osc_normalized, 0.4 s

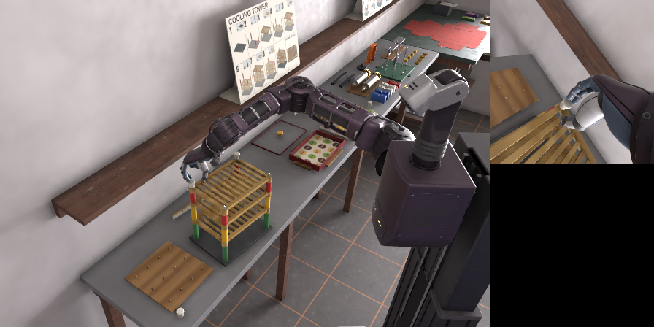R 614 -191 273, 0 0 -100, 97 -24 0, 30, tips 12 18 104, 20 61 105, 5 61 105, -8 34 55, -18 33 49. Base. Camera 431 783 1090, 3 -79 -61, -100 -4 1

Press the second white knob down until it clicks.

[-0.010, 0.004, -0.005, 0.000, 0.000, 0.000, 0.24, 0.000, 0.000, 0.000, 0.000, 0.000, 0.000, 0.000, 0.000, 0.000, 0.000, 0.000, 0.000, -0.002, -0.001, 0.006, 0.000, 0.000, 0.000]
